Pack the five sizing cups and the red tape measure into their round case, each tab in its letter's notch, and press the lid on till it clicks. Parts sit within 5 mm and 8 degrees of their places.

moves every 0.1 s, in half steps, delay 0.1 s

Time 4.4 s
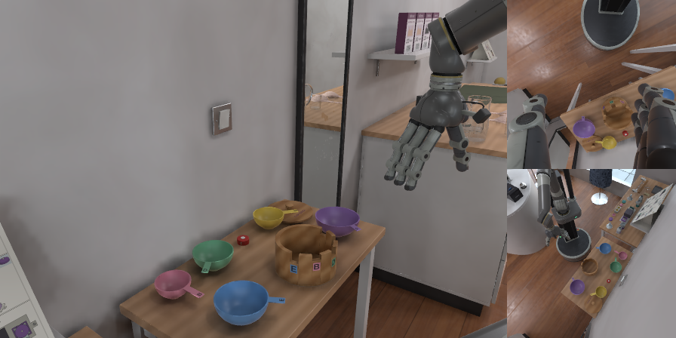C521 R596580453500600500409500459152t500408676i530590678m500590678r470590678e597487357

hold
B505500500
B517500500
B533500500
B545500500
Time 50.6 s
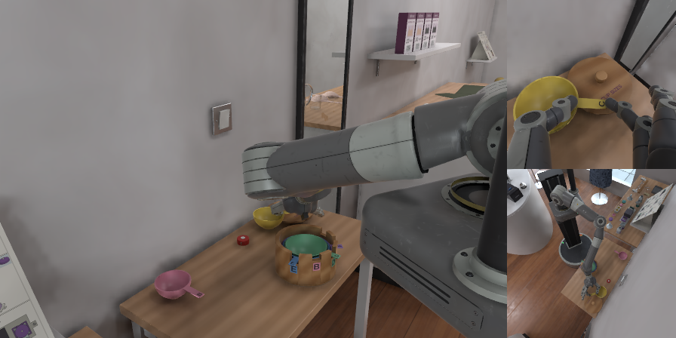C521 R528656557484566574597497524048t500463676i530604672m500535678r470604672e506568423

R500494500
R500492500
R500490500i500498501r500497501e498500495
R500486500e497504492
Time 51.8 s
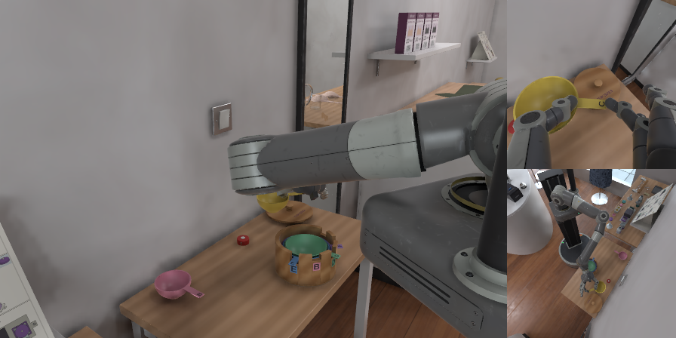C521 R532634548478565572594496533048t500463676i530597676m500534678r470595676e500563416

R536460415500476500500e494510478
R539484406498476499500e497518480
R538498403499476502500e499510491
R538504399499474502500e501500503
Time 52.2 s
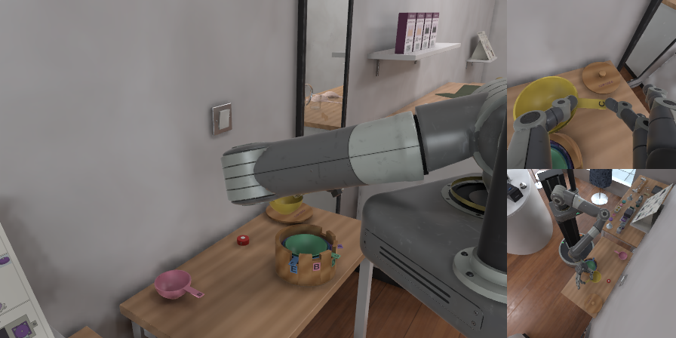C521 R540626529466566567587496548048t500463676i530597676m500534678r470595676e498564410

R537510401498474499500e503502508
R537522407498476499500e506500517
R529538426499480502500e511504526
R517556457499486502500e517510528
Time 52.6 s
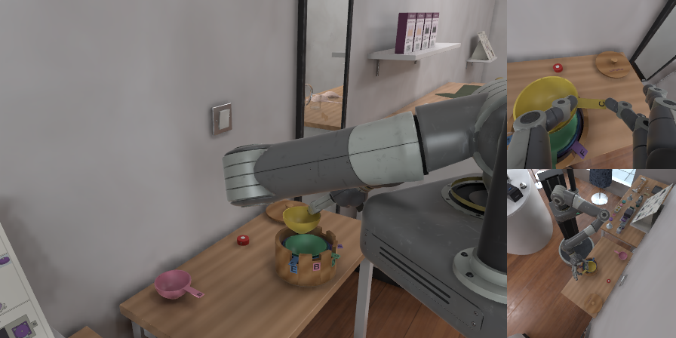C521 R547629508456566561578495563048t500463676i530597676m500534678r470595676e498565410

R507558481497490501500e514504529
R502542494e509496525
R503524499e505496515
Re500498504
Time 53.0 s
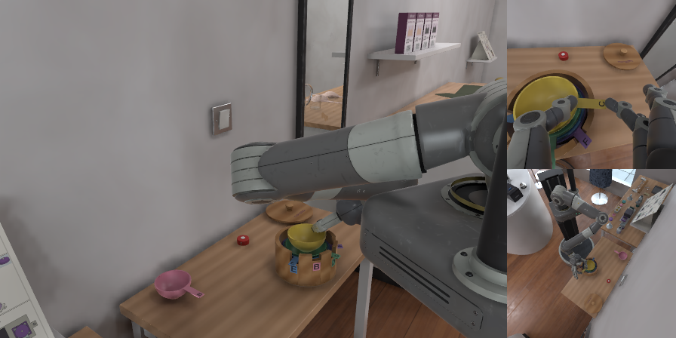C521 R549640504451566558574496567048t500463676i530597676m500534678r470595676e501566415

R500500500
hold
hold
hold
R500508500
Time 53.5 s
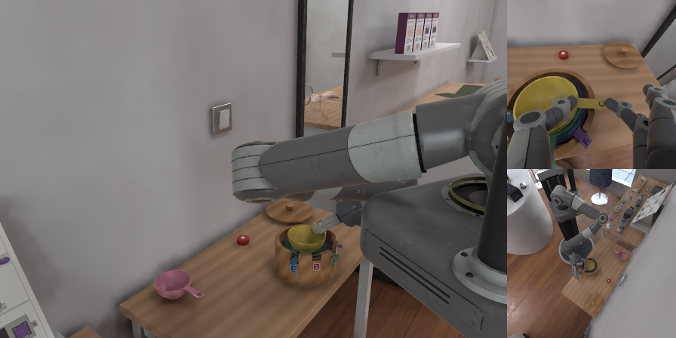C521 R549640504452566557574496567048t500463676i530597676m500534678r470595676e501566416

R498518499
R498526499
R500528500502500501500e504504506
R500522500e503496510
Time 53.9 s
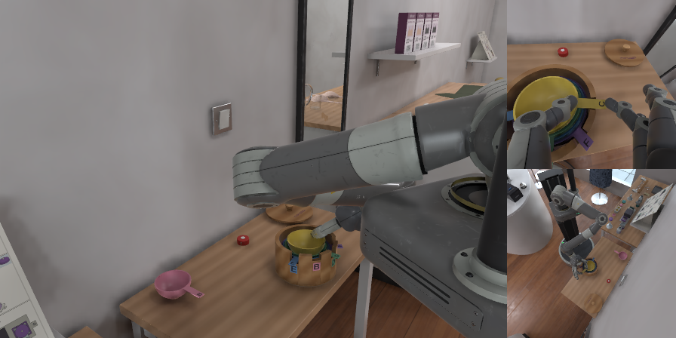C521 R548645504451566557574496567048t500463676i530597676m500534678r470595676e502568415

R500514500e501500503
Re500500500
hold
hold
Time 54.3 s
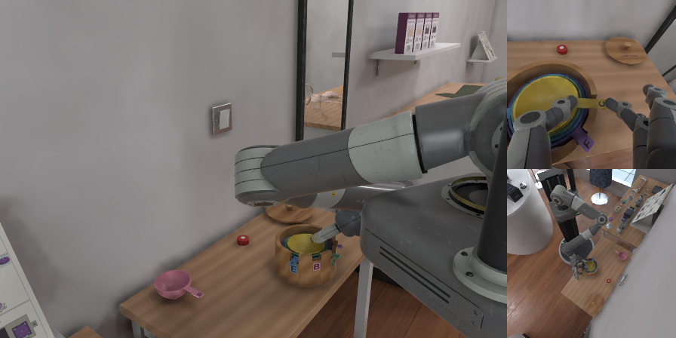C521 R548648504451565558574495567048t500463676i530597676m500534678r470595676e502568417

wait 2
R500502500t500506499m500491498
Rt500501500m500499500
Rt500498500m500501500
Rt500497500m500502500
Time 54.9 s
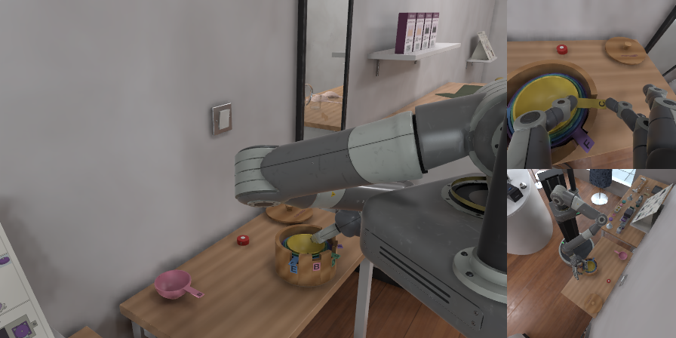C521 R548648504451565558574496567050t500463676i530597676m500536678r470595676e502568417

R500496500t500496500m500503500
R500492500t500492500i500508496m500508500r500508496
R500482500i500516491r500517491
R498468499i500520487r500517490e490494487
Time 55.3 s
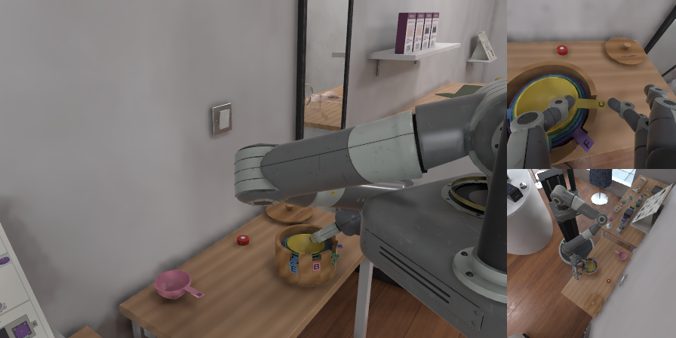C521 R548647504451565558574496567061t500457676i530602674m500542678r470599674e502568417

R491442494497504497500i500515489r500516489e481494462
R481426488494506493500i500509492r500514490e468480444
R462436481487512490500i500509492
R449458478481520488500r500506495e455462401
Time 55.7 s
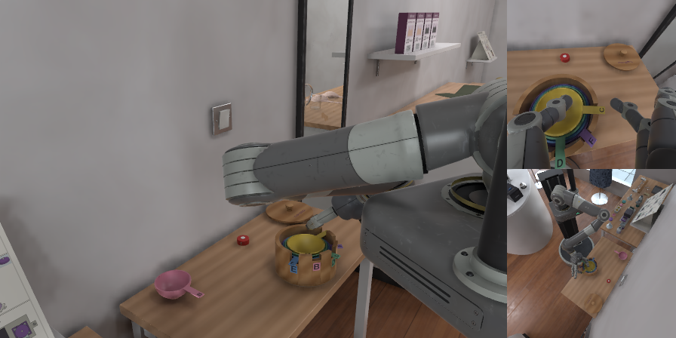C521 R546634502456569557576495564068t500454676i530617664m500545678r470621660e498565410

R445478476478524485500e462464395
R446490474476524484500i500503497e474470404
R448496475476524484500i500503497r500503497
R448500475475524486500i500503497
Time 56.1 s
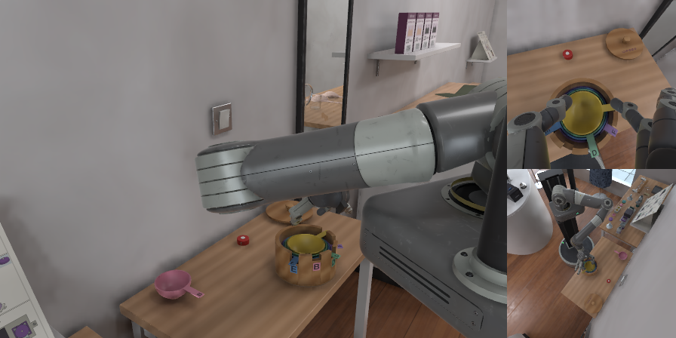C521 R534629496474582551586497551068t500453676i530619662m500545678r470622660e490557389

R448502475475524486500i500506494
R447502477473522487500
R447502477472522489500
R447500477474524490500
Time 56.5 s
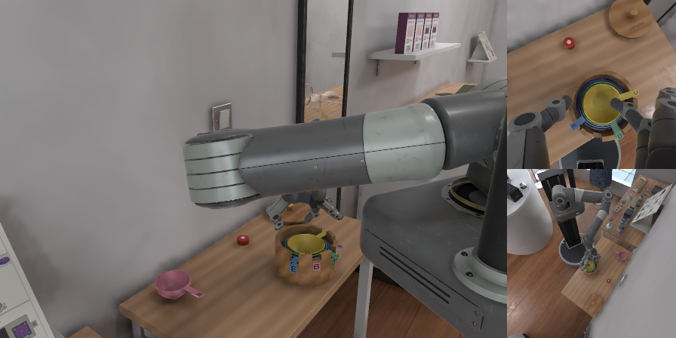C521 R523630490490592537594496535068t500453676i530619662m500545678r470622659e488549377

R447500477473524492500e498464506
R449500478471522493500e498462521
R451502478472522495500e500462528
R451502478471522497500
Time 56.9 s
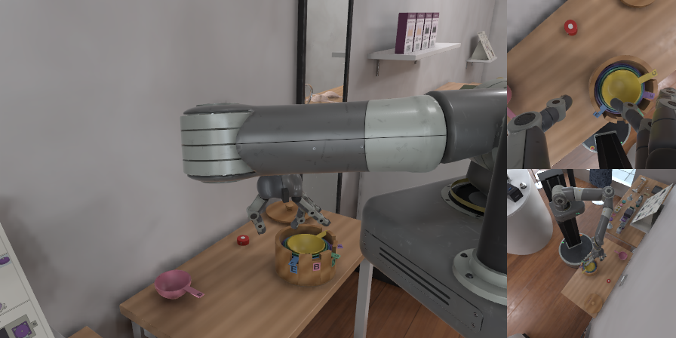C521 R512630484501598518598496518068t500453676i530619662m500545678r470622659e487540378

R449502478471522497500
R451502478470522499500
R451502478471522502500
R451502476471522502500
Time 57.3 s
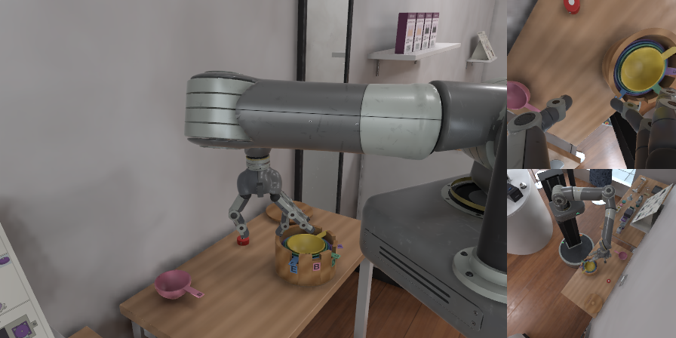C521 R501630478504600496600496501068t500453676i530619662m500545678r470622659e488531386

R451502476471522503500
R451502476470524505500e516478558
R453502477472524506500
R453502477471522508500
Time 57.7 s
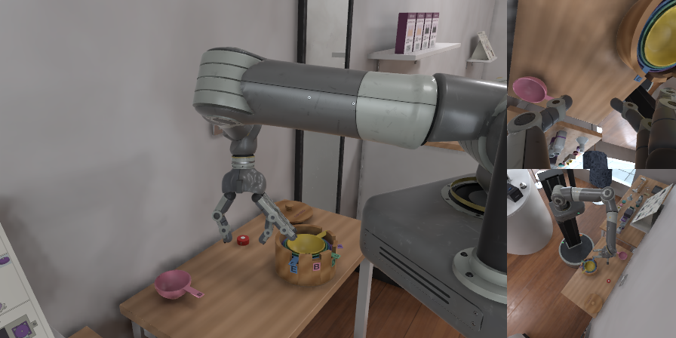C521 R490631472500597474599495484068t500453676i530619662m500545678r470622659e490525398

R451502476473522509500
R453504477472524510500
R453508477471524512500
R453512477473524513500
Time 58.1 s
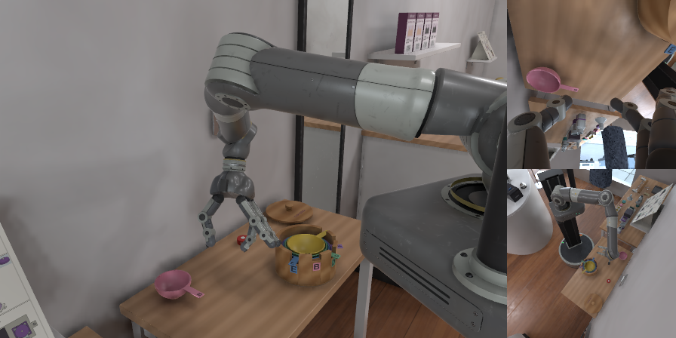C521 R479631466489589456594496467068t500453676i530619662m500545678r470622659e495521410

R456518476475524514500
R458524477474522516500
R461534478474522516500
R464542482476524516500
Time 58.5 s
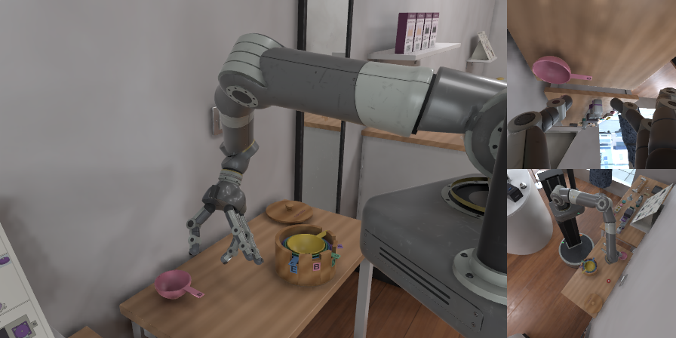C521 R469636460472577443588496452068t500453676i530619662m500545678r470622659e499522421

R465552480481520516500
R467558480487516512500e509554525
R475550486493510508500e503548510
R487532490
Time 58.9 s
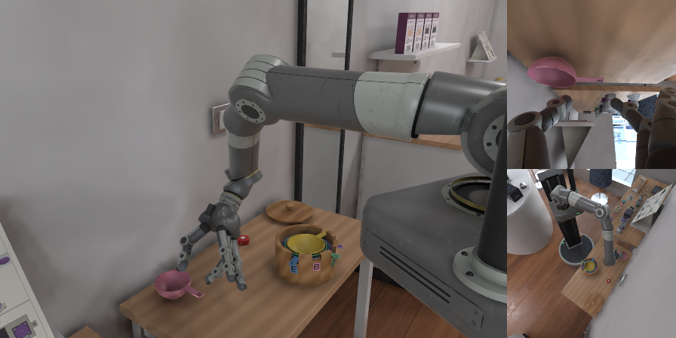C521 R461646456458566438581496441068t500453676i530619662m500545678r470622659e503531429

R495516496
R498504499500500500500
hold
hold
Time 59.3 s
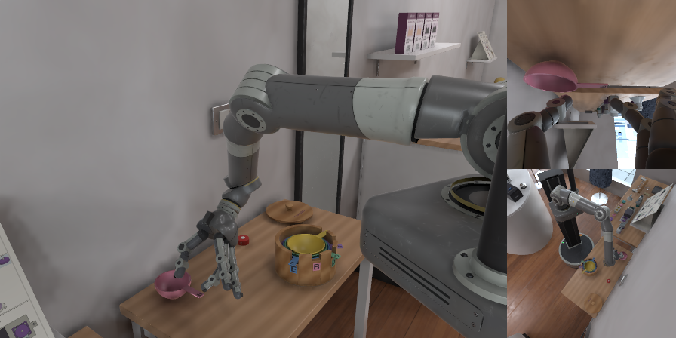C521 R460649455457565438581497441068t500453676i530619662m500545678r470622659e503535429

hold
R503510499
R502522501
R500530500
R500532500
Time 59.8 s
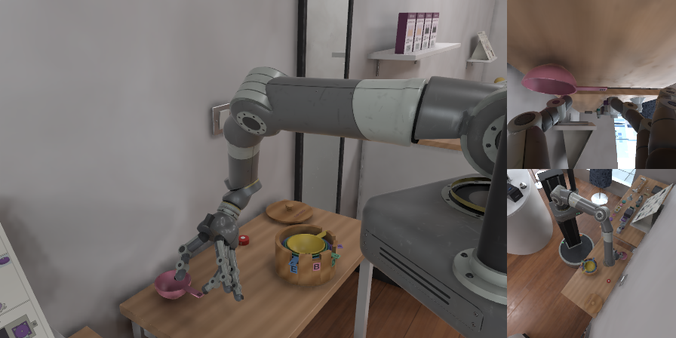C521 R460652455457565438581496441068t500453676i530619662m500545678r470622659e503537429

R500524500502502501500
R500514500
R500506500
hold
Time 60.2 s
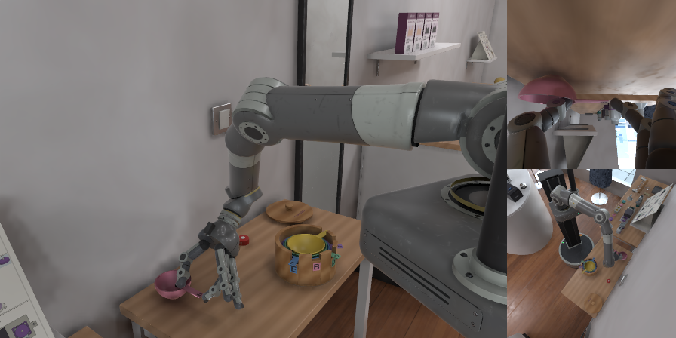C521 R460657455456565438580497440068t500453676i530619662m500545678r470622659e504542430

hold
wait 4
Rt500505500m500495500r500503497
hold
Rt500505500m500495500
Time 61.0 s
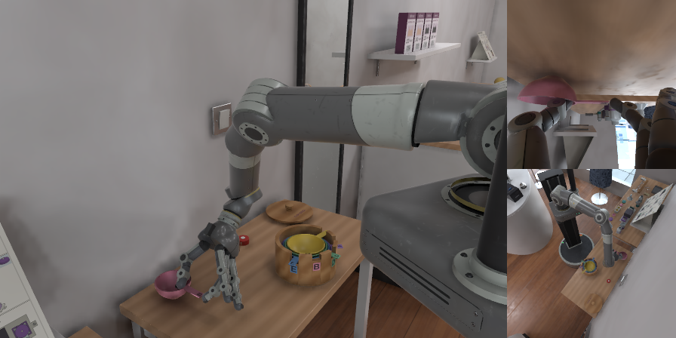C521 R460657455456566438580497440064t500455676i530619662m500542678r470622660e504542430

Rt500505500m500495500r500503497
Rt500505500m500495500
Rt500502500m500496499r500503497
Rt500505499i500503498m500490498r500500499
Rt500509498i500498501m500484496r500496503
